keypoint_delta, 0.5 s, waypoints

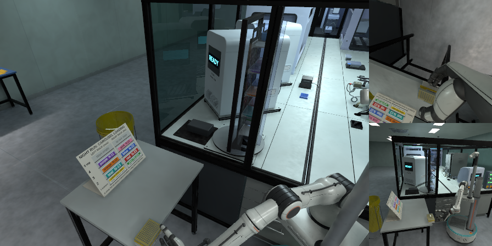R -110 1027 617, -62 0 78, 1 100 1, 80, tips 21 16 177, 34 117 178, 9 117 178, -14 57 93, -30 56 84. Base. Camera 1094, 0 53 85, 100 1 0

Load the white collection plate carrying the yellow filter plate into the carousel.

R488538498500515500500486500t500511500i500493500m500493500r500500498l500500499 B500500500
